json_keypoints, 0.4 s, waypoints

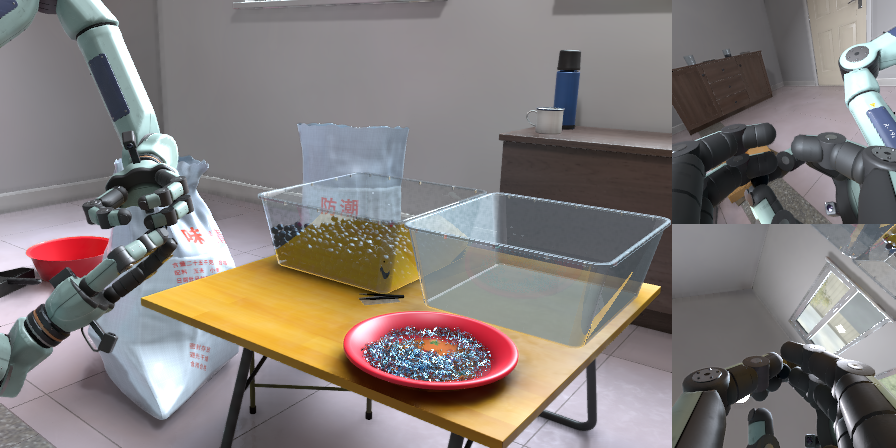R 534 282 171, 68 44 59, -28 90 -34, 1, tips 0 -13 176, 15 6 177, -15 16 178. L 515 261 211, 43 -89 -15, -90 -40 -17, 13, tips 0 19 159, 15 -17 160, -15 -17 160. Camera 1025 -542 442, -25 93 -25, 96 26 1
{"right": {"points": [451.9, 229.9, 100.3, 536.5, 273.1, 174.3, 530.7, 291.8, 167.2], "thumb": [0.0, -12.7, 175.9], "index": [15.2, 5.6, 176.9], "middle": [-15.2, 15.6, 178.5]}, "left": {"points": [463.5, 368.2, 228.5, 499.9, 254.6, 207.7, 529.6, 267.8, 213.4], "thumb": [0.0, 18.5, 158.7], "index": [15.2, -16.6, 160.2], "middle": [-15.2, -17.4, 160.3]}}

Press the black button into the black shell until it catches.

{"right": {"points": [452.0, 230.0, 101.8, 536.5, 273.5, 175.8, 530.9, 291.5, 169.0], "thumb": [0.0, -10.1, 175.1], "index": [15.2, 3.6, 175.9], "middle": [-15.2, 4.8, 174.5]}, "left": {"points": [464.3, 369.8, 221.9, 500.8, 256.1, 201.6, 530.3, 269.4, 207.0], "thumb": [0.0, 18.8, 158.5], "index": [15.2, -15.9, 160.1], "middle": [-15.2, -16.9, 160.3]}}
